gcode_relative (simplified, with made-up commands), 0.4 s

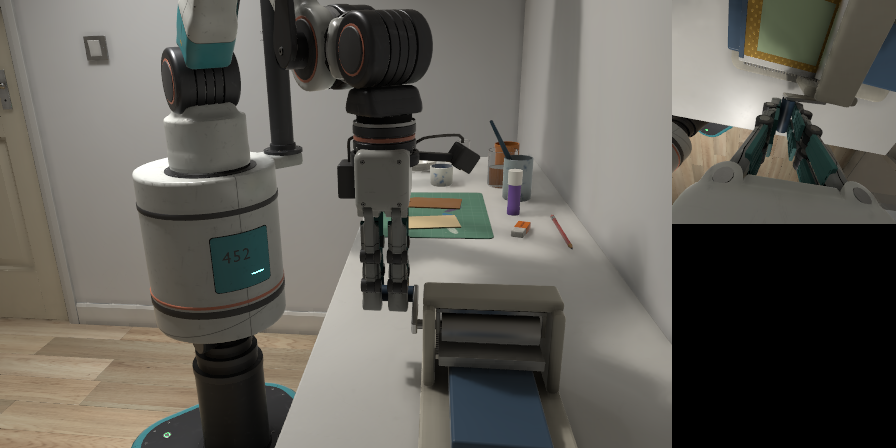R 671 -74 92, 0 -1 -100, 71 -71 1, 17. Camera 1110 -440 361, -78 54 -32, 58 81 -4

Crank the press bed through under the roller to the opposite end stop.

G91 G1 X10.4 Y-10.2 Z-48.7 A0.1 B0.2 C0.1 S11.5
